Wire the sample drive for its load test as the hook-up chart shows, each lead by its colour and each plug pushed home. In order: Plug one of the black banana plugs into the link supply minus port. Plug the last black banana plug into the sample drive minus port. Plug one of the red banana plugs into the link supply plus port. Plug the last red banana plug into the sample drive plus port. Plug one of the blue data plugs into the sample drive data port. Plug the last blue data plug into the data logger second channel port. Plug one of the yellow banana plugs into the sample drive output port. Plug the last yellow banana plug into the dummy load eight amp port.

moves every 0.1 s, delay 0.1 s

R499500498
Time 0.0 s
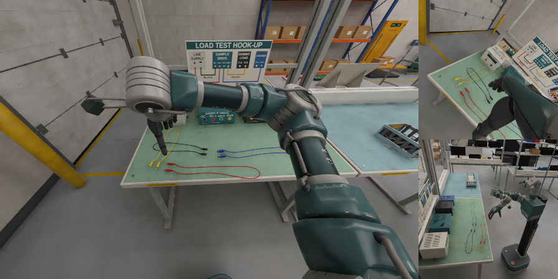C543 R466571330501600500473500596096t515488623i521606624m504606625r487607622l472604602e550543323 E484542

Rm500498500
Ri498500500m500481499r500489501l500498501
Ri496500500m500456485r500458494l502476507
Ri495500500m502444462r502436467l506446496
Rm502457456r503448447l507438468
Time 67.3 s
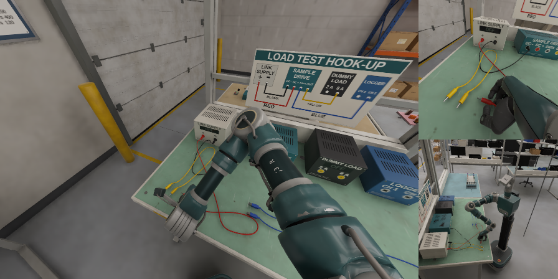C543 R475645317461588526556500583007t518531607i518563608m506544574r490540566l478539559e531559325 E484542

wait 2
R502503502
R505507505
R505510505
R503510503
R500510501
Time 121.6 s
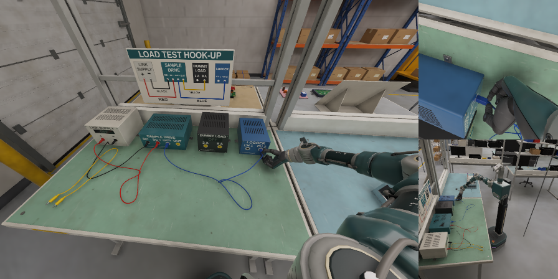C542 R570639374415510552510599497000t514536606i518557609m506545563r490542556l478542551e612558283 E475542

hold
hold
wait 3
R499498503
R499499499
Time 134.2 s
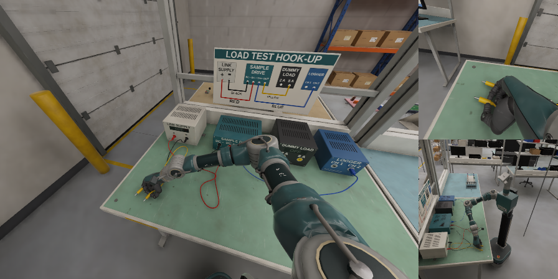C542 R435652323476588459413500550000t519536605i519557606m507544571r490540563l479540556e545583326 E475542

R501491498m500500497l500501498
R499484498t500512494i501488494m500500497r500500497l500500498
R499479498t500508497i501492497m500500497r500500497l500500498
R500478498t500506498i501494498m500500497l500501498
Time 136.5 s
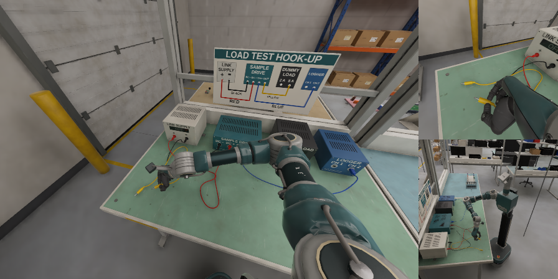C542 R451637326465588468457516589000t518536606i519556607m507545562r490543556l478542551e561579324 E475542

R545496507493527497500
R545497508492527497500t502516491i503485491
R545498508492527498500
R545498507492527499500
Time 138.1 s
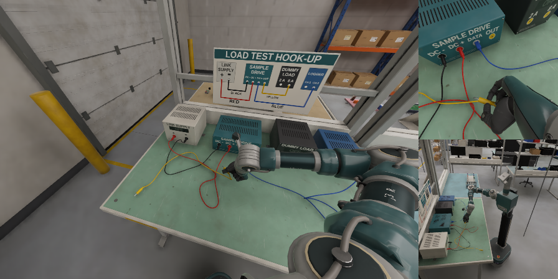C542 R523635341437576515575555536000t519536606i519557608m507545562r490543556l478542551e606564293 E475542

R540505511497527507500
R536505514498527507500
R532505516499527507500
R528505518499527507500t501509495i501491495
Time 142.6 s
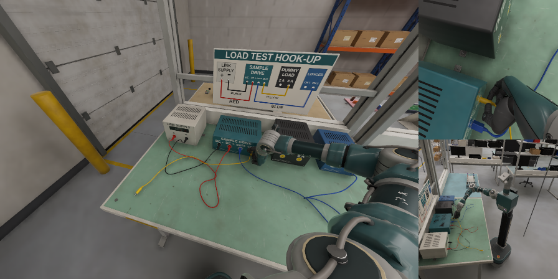C542 R557640376451563561568571481000t516537605i518557608m507545562r490543556l478542551e608563292 E475542

R502497509
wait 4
R501498506
R500498503
R500499501
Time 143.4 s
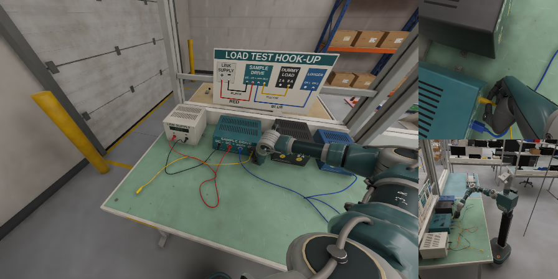C542 R557640376452562561568571482000t516537605i518557608m507545562r490543556l478542551e608563292 E475542

R499499498
R499499497
R499499497
R499499497t503519488
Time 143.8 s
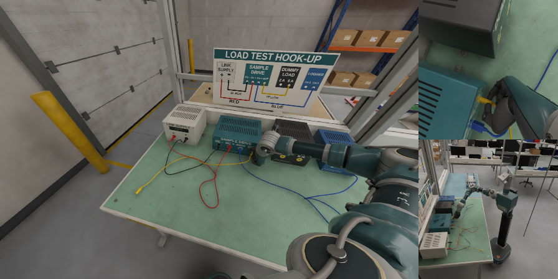C542 R556640374452562562568571482000t517537606i518557608m507545562r490543556l478542551e608562290 E475542

Rt502515491i503484490
Rt501511494i502488493m500501499r500501499l500501499
Rt501508495i502490494
Rt500510495i500489493
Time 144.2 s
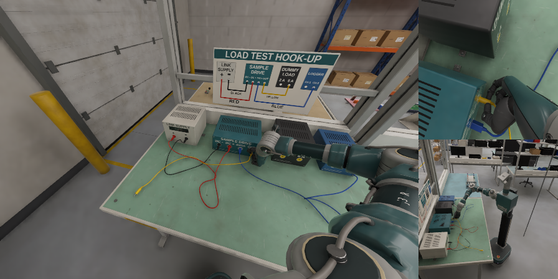C542 R556640373452562561568571482000t519536606i524557610m507545562r490544555l478542551e608562290 E475542

Rt500512493i497487490m500500501
Rt501506497i500493496
Rt502499500i505500501m500499500
R500498497t502499500i507501501m500500499
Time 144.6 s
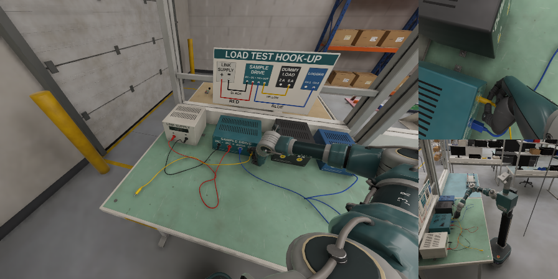C542 R556640374452562562568571482001t518536606i521558609m507546562r490544555l478543550e608562290 E475542

R501498498t501498500i504502501
R502497499t500497501i501502500
R502497499t500497500i500504500m500500501r500500501l500500501
R504494497t499496500i497505499m500499505r500498504l500498503
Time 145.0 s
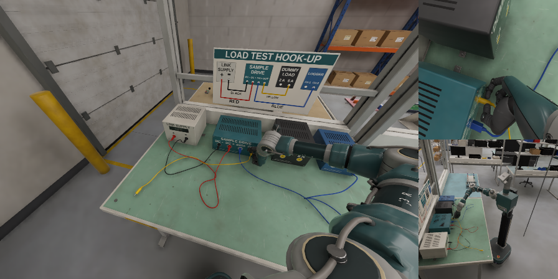C542 R557639374452562562568571482005t519533606i525560610m507546562r490544555l478543550e608561289 E475542

R506491496t499498500i495504499m500500507r500497507l501497506
R507487489m500499509r500498504l501497505
R504483477i497500499m500499508r500499506l501499504
R498482465i498499499r500499505l500500503
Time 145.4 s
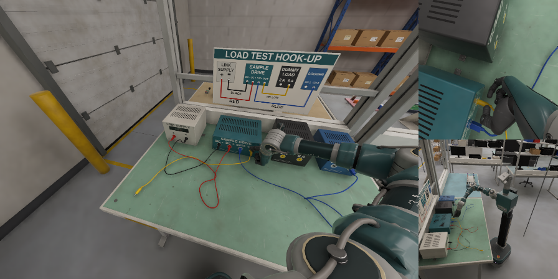C542 R559634369452562562568571482008t518531606i520564609m507544571r490541561l478539556e611557285 E475542

R493483457i498499499
R490487457l500500502e510488479
R490490464
R492493476
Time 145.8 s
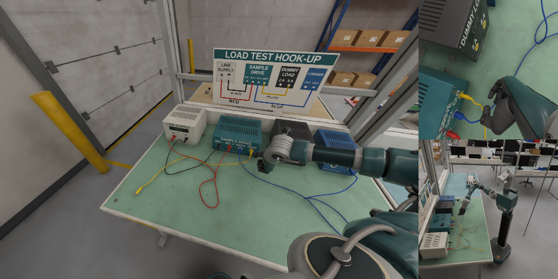C542 R556629355452562562568571482008t518531606i518563608m507544574r490540566l478539559e614552278 E475542

R496498487l501500501
hold
hold
R499499500m499500501
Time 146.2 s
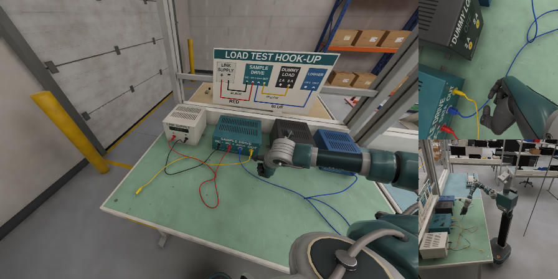C542 R555628351452562562568571482008t518531606i518563608m507544574r490540566l479539559e615551275 E475542

R498499499500496499500
R495499498499490497500
R488500497499481495500
R480500496500474493500
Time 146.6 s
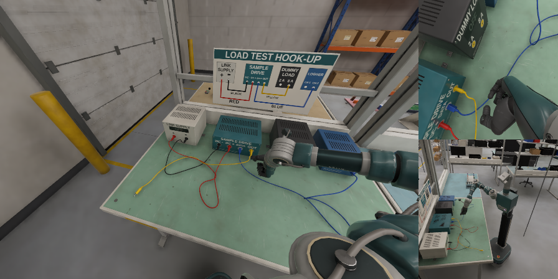C542 R553628350446565554572568491008t518531606i518563608m506544574r490540566l479539560e615551276 E475542

R472500494501469492500
R464501492501468491500
R457501491502468491500
R450501491504468492500
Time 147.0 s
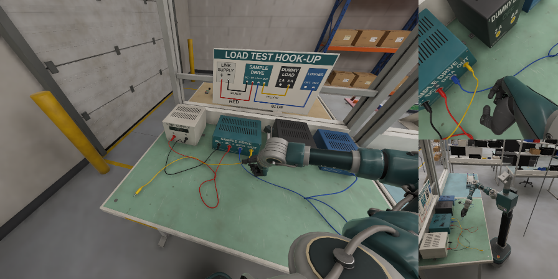C542 R539629347436571528577559525008t518531606i518563608m506544574r490540566l479539560e613555282 E475542

R445501489504468492500
R442502488505468493500
R441501489506468494500
R441502488507468494500
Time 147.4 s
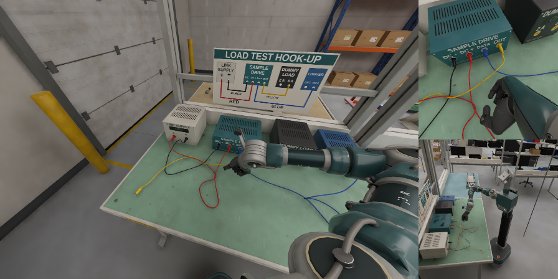C542 R519630343436576506565550557008t518531606i518563608m506544574r490540566l479539560e608561291 E475542

R440501488507468495500
R441501488507468496500e468518531
R441501489508468497500
R441501489509468498500
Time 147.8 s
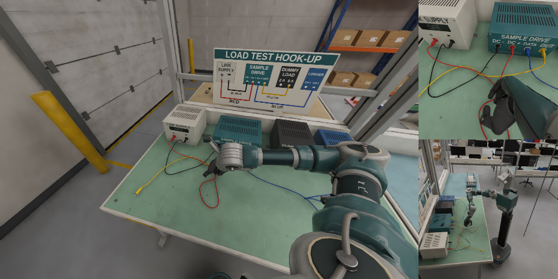C542 R496631338443581485535540585008t518531606i518563608m506544574r490540566l479539560e596571304 E475542

R441502488509468499500
R441502488509468499500
R440501488509468500500
R440501488509469502500
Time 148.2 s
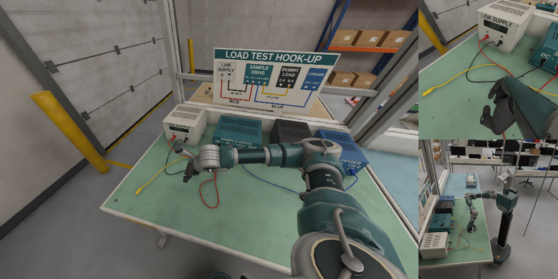C542 R472632333455585472494528596008t518531606i518563608m506544574r490540566l479539560e580578315 E475542

R440502488509469503500e457505518
R440503489508468504500
R443504490508468504500
R449506491507469505500
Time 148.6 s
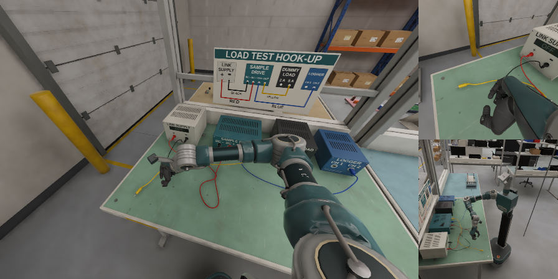C542 R448634329467587464451517586008t518531606i518563608m506544574r490540566l479539560e561580323 E475542

R456508493506472506500
R465510495505475506500
R472511497504477506500
R479512498503480505500
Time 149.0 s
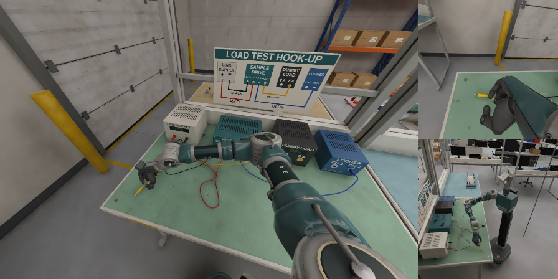C542 R432637326476588459421506561008t518531606i518563608m506544574r490540566l479539560e546581326 E475542

R483512499503484504500
R487513499502489503500
R490511499501493502500
R494511499
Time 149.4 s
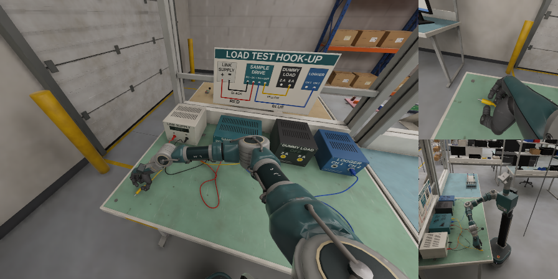C542 R425643326480588457410501543008t518531606i518563608m506544574r490540566l479539560e538584326 E475542

R496507499
hold
hold
R500500499
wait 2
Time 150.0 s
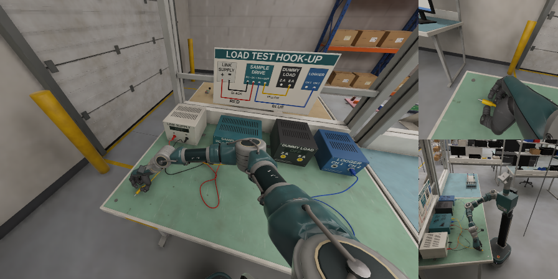C542 R424645327481588457409500542008t518531606i518563608m506544574r490540566l479539560e535586325 E475542

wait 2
R497504501
R494509504
R493512504
R496512503
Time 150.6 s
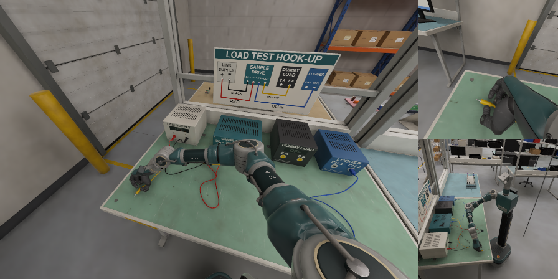C542 R423648328481588457409500542008t518531606i518563608m506544574r490540566l479539560e534587325 E475542

R498510501
R499509499
R499507498
R500505499
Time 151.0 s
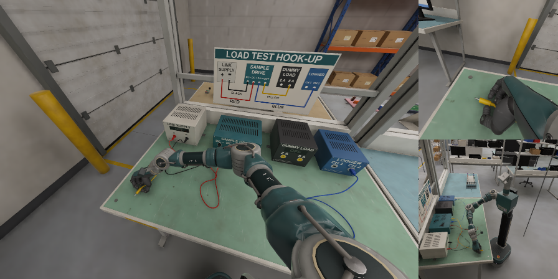C542 R422652329481588457409500542008t518531606i518563608m506544574r490540566l479539560e531590323 E475542

R500503499
Rt499500500
R500503499500500500500
hold
hold
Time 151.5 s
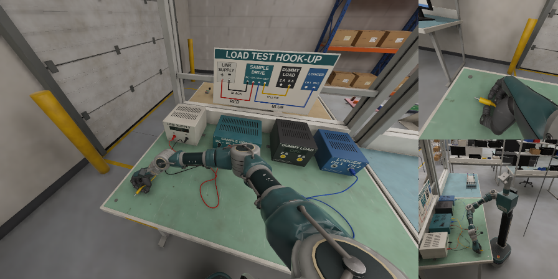C542 R422652329480588457409500542007t518531606i518563607m506544574r490540566l479539560e531590323 E475542

Rt499502501i500498501
R500504499t499505501i500496501
hold
R501504498t499504500i500495500
Ri500495500
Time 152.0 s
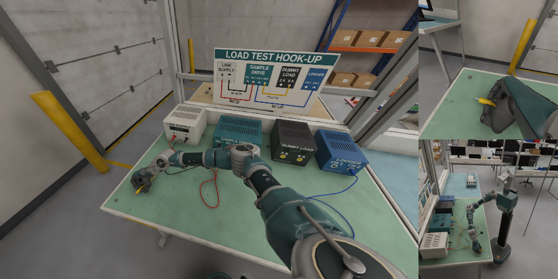C542 R421652329480588457409500542003t519534606i518560608m506544574r490540566l479539560e531590323 E475542

Rt499499500i500499500
Rt500503497i501495497m500500499r500500499l500500499
Rt500509494i502490494m501500497r500500497l500500497
R501501498t501514492i503486492
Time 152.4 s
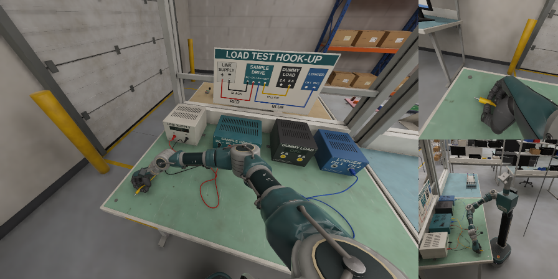C542 R422652329480588457409500542001t519535605i519558607m506544574r490540565l479539559e531591323 E475542

R501497498m500500497r500500497
R501491498t501514493i503486493m500500497r500500497l501501498
R500484498t501513494i503488494m500500497l501501498
R500479499t500508496i501492496m500500497r500500497l501501498
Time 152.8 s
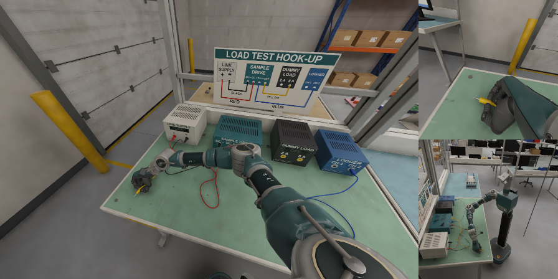C543 R422651328480588457409500542000t518536605i519557607m506544570r490540562l479540556e532590323 E475542

R500478498t500506497i501494497m500500497r500500497l500500498
R500480499m500500497l500500498
R499485498m500500497r500501497l500500498
R499492499m500500497l500501498
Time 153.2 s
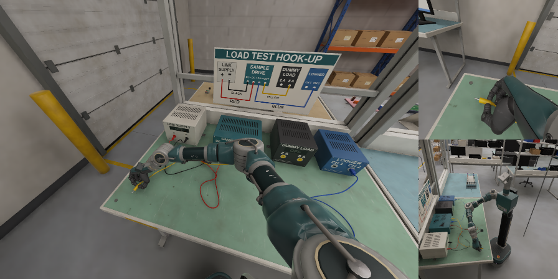C542 R422643329480588457409500542000t518535606i519557607m507544566r490540559l479540553e533586325 E475542

hold
hold
Rm500501499r499501499l500501499
R500499498
R501498498500502499500
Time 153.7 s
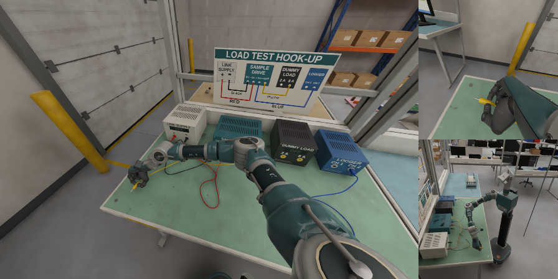C542 R422641329480588457409500542000t518535606i519557607m507544563r490542556l478542551e533585326 E475542

R504496498499505497500r500502500e503491503
R508495498498509495500e506485505
R512495498497514494500e509485505
R517496497496519492500e513487504
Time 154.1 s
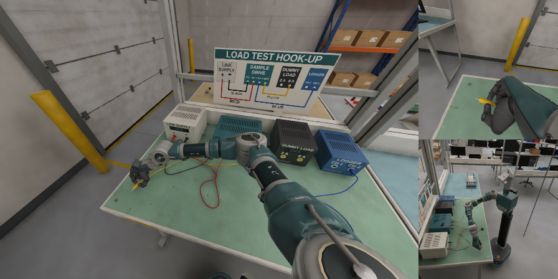C542 R424640328480588457413505550000t518535606i519557607m507545563r490543556l478542551e535581327 E475542

R524495497495522491500e519491502
R531495496493523491500t501508496i501493496e525492501
R539495495492525492500t501510495i501492496
R546495494491525492500t501511494i502490495
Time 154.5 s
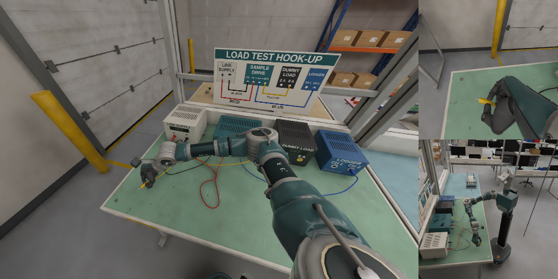C542 R435638327477587456434519573000t518535606i519557607m507545563r490543556l478542551e543577328 E475542

R552495494491525493500t502513493i503489494
R555496494491525494500t502514492i503487492
R557497493491524495500t502515491i501486491
R557497493491523496500t503517490i497485490
